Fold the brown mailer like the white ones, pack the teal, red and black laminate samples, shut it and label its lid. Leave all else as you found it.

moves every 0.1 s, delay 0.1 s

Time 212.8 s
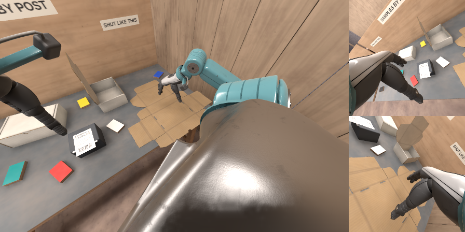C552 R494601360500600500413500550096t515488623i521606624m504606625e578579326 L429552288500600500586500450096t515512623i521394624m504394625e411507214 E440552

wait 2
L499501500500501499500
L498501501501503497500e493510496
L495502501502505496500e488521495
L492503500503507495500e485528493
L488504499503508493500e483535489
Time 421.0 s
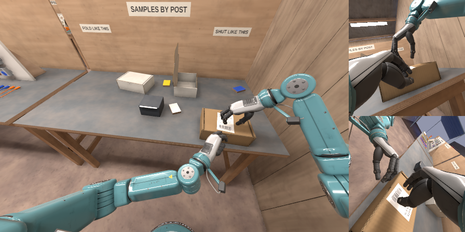C544 R561591333501599517402497520036t516521625i521572625m504572626e604579266 L552607317571556543487571430012t514467624i522440625m504440625e443607269 E508545

R518487493498506504500t500495500i500505500m500505500 L491491499t501506501i500494500m500493500
R521488493498507504500t500498500i500501500m500501500 L491490500t501503501i500497500m500497500
R524488492497507504500t500494500i500505500m500506500 L490489500499499500500t500506500i500494500m500493500
R526488491497508505500t500499500i500501500m500501500 L489488501498499501500t500502500i500498500m500498500
R529488490497509506500t500494500i500506500m500506500 L488486501t500506500i500494500m500494500e490495510
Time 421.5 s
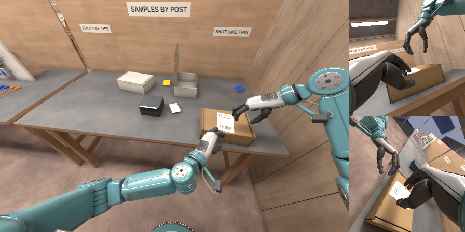C544 R571584329496599513405492531045t515517625i521577625m504577626e610577262 L547602317570557544487569429024t515473625i521433625m504434625e439607270 E508545

R531488489497510506500t500499500i500501500m500501500 L487485501499500501500t500502500i500499500m500499500
R533489489496511506500t500493500i500507500m500506500 L487485501498499501500t500507500i500494500m500494500
R533489489497510506500m500505500 L486483502498499501500t500502500i500499500m500499500
R521494493498506504500 L485482502499499501500t500507500i500493500m500493500
R507498497 L484482503498499502500t500501500i500498500m500498500
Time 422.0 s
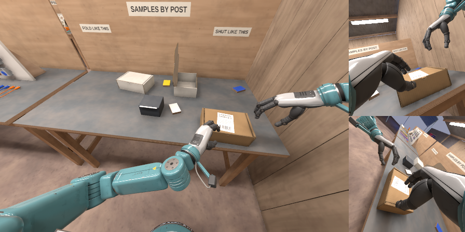C544 R588577324486599510414483548058t515510625i521584625m504583626e617574253 L539594317568560542487567427037t515479624i521427625m504427625e434604275 E508545

L484481504t500507500i500493500m500493500e491490513
L485482504498499501500
L490489502
L496496501m500498500
hold
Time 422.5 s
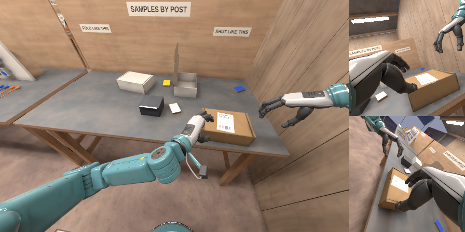C544 R590576323485598509415483550062t515508625i521585625m504585626e618574252 L532585319566563541486564425050t515486625i521421626m504420625e429601279 E508545

hold
hold
hold
hold
hold
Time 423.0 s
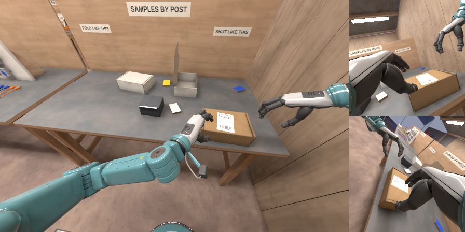C544 R589576323485598509415483550062t515508625i521585625m504585626e618574252 L532584319566563542486564425051t515486624i521420625m504420625e429600280 E508545

hold
hold
hold
hold
hold
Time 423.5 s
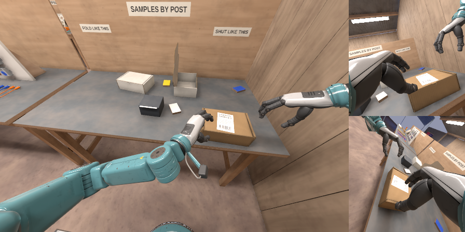C544 R589576323485598509415483550062t515508625i521585625m504585626e618574252 L532585319566563542486564425051t515486624i521420625m504420625e429600280 E508545

done
